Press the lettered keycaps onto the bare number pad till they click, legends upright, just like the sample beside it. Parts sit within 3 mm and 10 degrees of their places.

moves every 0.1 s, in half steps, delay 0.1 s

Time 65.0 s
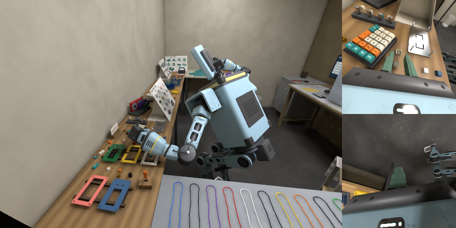C528 R607615653500600500550500413000e676588631 L450652476509551585599500489028e515644406

Le503454476
Le501452478
Le501456482
Le501456484
Le499456486
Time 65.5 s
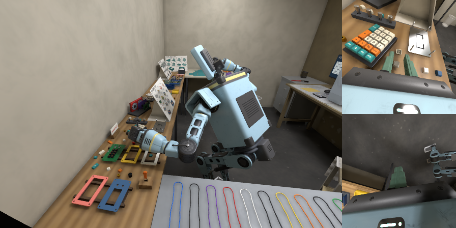C528 R607615653500600500550500413000e676588631 L450652476509551585599500489028e516632400

Le497454488
Le497456490
hold
hold
L503508510
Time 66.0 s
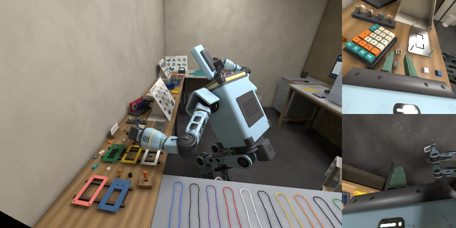C528 R607615653500600500550500413000e676587631 L450652476509551586599500489028e515621397

L505518520
L503524526
L503524526
L503516520
L501508510
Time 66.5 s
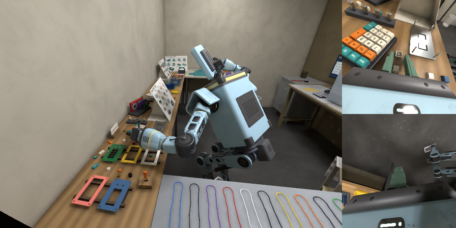C528 R607615653500600500550500413000e676588631 L451657482509551586599500489028e513622398

hold
hold
hold
L500500500498498500472
hold
L500500500500500500500
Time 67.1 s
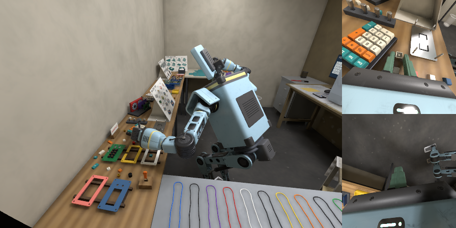C528 R607615653500600500550500413000e676588631 L451657483509552585599500490018e513622398

hold
L500494500
L500484500
L500472500496502500500
L498462502490508501500
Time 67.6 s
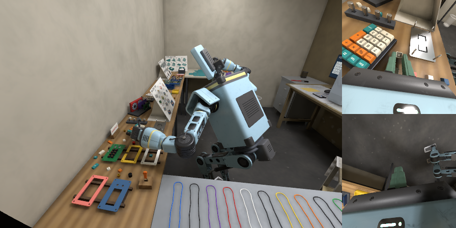C528 R607615653500600500550500413000e676588631 L451655483509552585599500490017e513622398

L499460510480518503500
L499464516466528506500
L499470520459534510500
L501476522455538515500
L501482522455540519500
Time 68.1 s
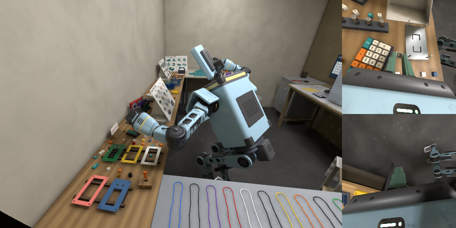C528 R607615653500600500550500413000e676587631 L450645486522574564594501467017e501613403

L501486522455540521500
L499490522457540525500
L499492522460542530500
L501496522460542534500
L501498522462542536500
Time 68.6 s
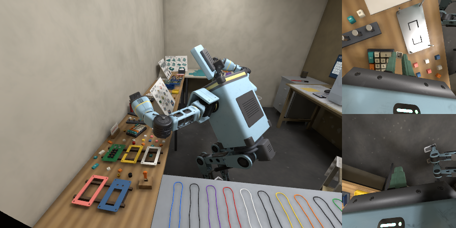C528 R607615653500600500550500413000e676587631 L450642492516597519574501433017e484605417

L501502522466544540500
L501504524468544544500
L499508524473544546500
L499512524477544547500
L501518522481544549500
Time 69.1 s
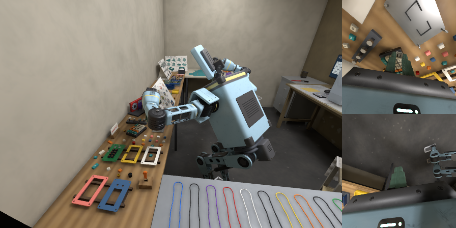C528 R607615653500600500550500413000e676587631 L450643499476596489541500409017e476601429

L501526522485544551500e494514506
L501532520491538545500
L501536514496528532500
L500534508499516520500
L500532502
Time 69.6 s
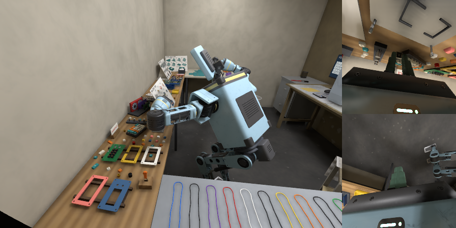C528 R607615653500600500550500413000e675588631 L451652504437578494509500400017e475604431

L500522500500502502500
L500512500
L500504500
hold
hold
hold
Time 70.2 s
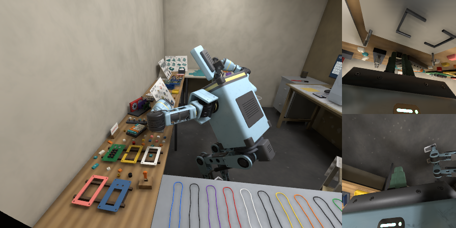C528 R607615653500600500550500413000e675588631 L451656504436576496507500400017e475605431

L500502500
L500504500
L500506500
L500506500
L500506500
L500500500
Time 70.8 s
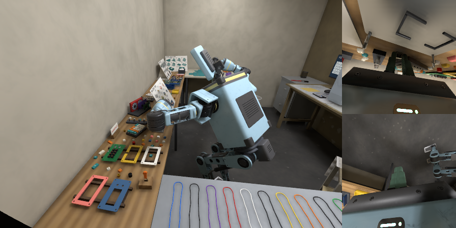C528 R607615653500600500550500413000e675588631 L451656504435576495507500400017e475605431

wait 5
L500502500
hold
L502504500
L506504500
L508504500
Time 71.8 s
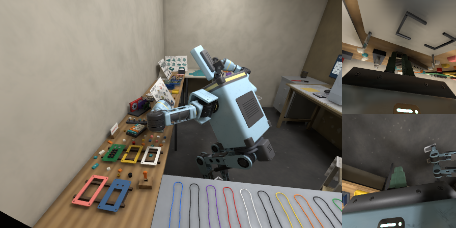C528 R607615653500600500550500413000e675588631 L451656504435576496507500400017e475605431

L508506500
L510506499
L510508501
L510508501
L512510501
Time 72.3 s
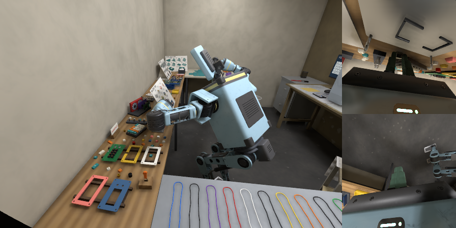C528 R607615653500600500550500413000e675588631 L452657504434575495508500400017e474605432

L512510501
L512510501
hold
hold
hold
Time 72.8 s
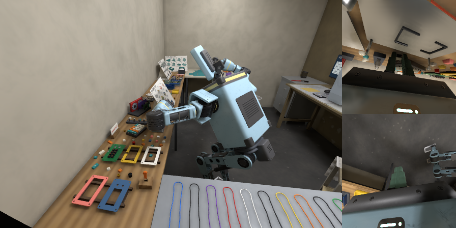C528 R607615653500600500550500413000e675588631 L454657504435575495507500400017e474605432

L500500500500500500500
hold
hold
hold
L500500500500500500511
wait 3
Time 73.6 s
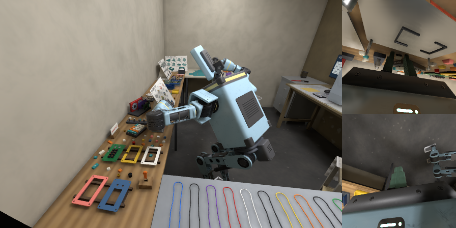C528 R607615653500600500550500413000e675588631 L454657504435575495507500400028e474605432

L502496500500500498500
L510488501500500496500
L516480503
L516478503
L510484501
